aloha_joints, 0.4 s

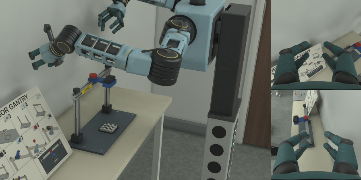R joints 69 60 -58 111 112 -64 55, 470 -95 392, 13 75 -65, 99 -16 1, 43, tips 19 -30 131, 19 30 131, -19 30 131, -19 -29 131. L joints 105 105 -96 106 -60 52 -129, 484 439 401, 70 -42 -57, -51 -86 0, 38, tips 18 27 131, 19 -27 131, -19 -27 131, -19 27 131. Torso joints 756. Base. Camera -283 1666 924, 30 -87 -40, -94 -34 4
[1.829, 1.841, -1.673, 1.851, -1.047, 0.915, -2.250, 0.34, 0.018, 0.027, 0.131, 0.019, -0.027, 0.131, -0.019, -0.027, 0.131, -0.019, 0.027, 0.131, 1.208, 1.040, -1.015, 1.945, 1.953, -1.120, 0.957, 0.39, 0.019, -0.030, 0.131, 0.019, 0.030, 0.131, -0.019, 0.030, 0.131, -0.019, -0.029, 0.131, 0.756, 0.000, 0.000, 0.000]

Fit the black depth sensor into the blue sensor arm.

[1.829, 1.841, -1.672, 1.852, -1.050, 0.915, -2.247, 0.34, 0.018, 0.027, 0.131, 0.019, -0.027, 0.132, -0.019, -0.026, 0.131, -0.019, 0.027, 0.131, 1.138, 1.101, -0.958, 1.896, 2.065, -1.085, 0.826, 0.38, 0.019, -0.030, 0.131, 0.019, 0.029, 0.131, -0.019, 0.030, 0.131, -0.019, -0.030, 0.131, 0.756, 0.000, 0.000, 0.000]
